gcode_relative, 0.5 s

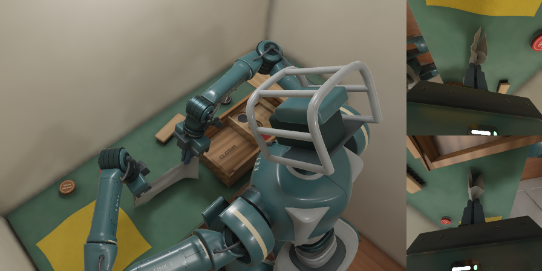R 343 123 110, 4 28 -96, -100 1 -4, 3. L 357 275 111, -1 -27 -96, 99 -15 3, 3. Base. Camera -132 481 1013, 45 -41 -80, -69 -72 -2

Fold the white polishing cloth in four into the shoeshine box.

T1 G91 G1 X-17.8 Y-19.8 Z23.3 A0.5 B-13.7 C29.3 S5.0
T2 G91 G1 X-22.1 Y-41.6 Z22.6 A-3.0 B-13.7 C-25.9 S0.9
